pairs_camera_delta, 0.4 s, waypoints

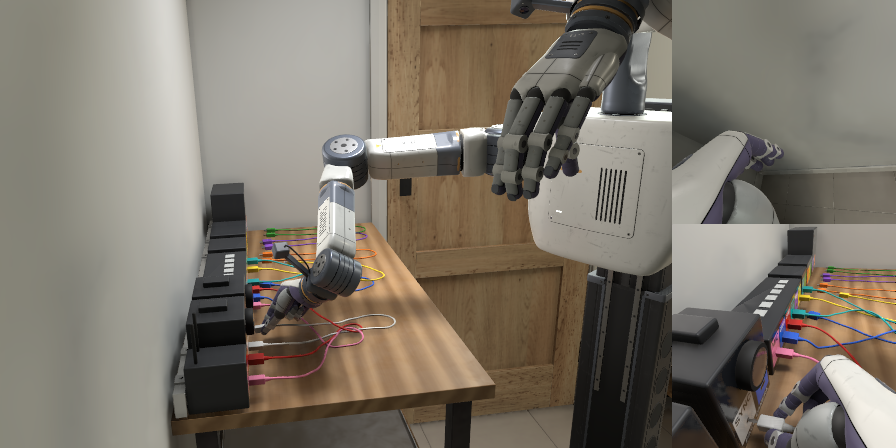R -137 200 1117, -59 79 18, -10 -29 95, 3, tips 16 33 125, 16 56 126, 7 45 63, -10 43 56, -22 42 51. L 202 -50 556, 2 96 29, 77 -20 61, 96, tips 15 12 123, 21 -106 124, 4 -106 125, -13 -107 122, -28 -104 102. Base. Camera 551, -2 -96 -29

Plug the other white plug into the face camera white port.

R: position x=-3 y=+0 z=+0 grip=-3 thumb thumb_x=+1 thumb_y=+9 thumb_z=-2 index index_x=+2 index_y=-11 index_z=-4 middle middle_x=+0 middle_y=-1 middle_z=+0 ring ring_x=+0 ring_y=-1 ring_z=+0 little little_x=+1 little_y=+0 little_z=+0 | L: position x=+0 y=+0 z=+0 | base forward=+0 left=+0 turn_left=+0.0
